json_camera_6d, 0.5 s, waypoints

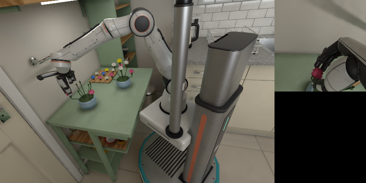R -443 4 893, 6 79 61, -60 -46 65, 30, tips 21 41 176, 34 92 178, 8 92 177, -14 61 79, -31 59 72. Base. Camera 633, -11 -81 -58
{"arm": {"position": [-0.443, 0.004, 0.893], "rotation": [-0.794, 0.411, -0.447, -0.604, -0.457, 0.653], "gripper": 0.030, "thumb": [0.021, 0.041, 0.176], "index": [0.034, 0.092, 0.178], "middle": [0.008, 0.092, 0.177], "ring": [-0.014, 0.061, 0.079], "little": [-0.031, 0.059, 0.072]}, "base": [0.000, 0.000, 0.000]}

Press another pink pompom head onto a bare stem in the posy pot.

{"arm": {"position": [-0.447, -0.030, 0.877], "rotation": [-0.794, 0.412, -0.448, -0.605, -0.458, 0.651], "gripper": 0.042, "thumb": [0.021, 0.034, 0.176], "index": [0.034, 0.100, 0.178], "middle": [0.009, 0.100, 0.178], "ring": [-0.014, 0.059, 0.084], "little": [-0.030, 0.057, 0.076]}, "base": [0.000, -0.001, -0.001]}
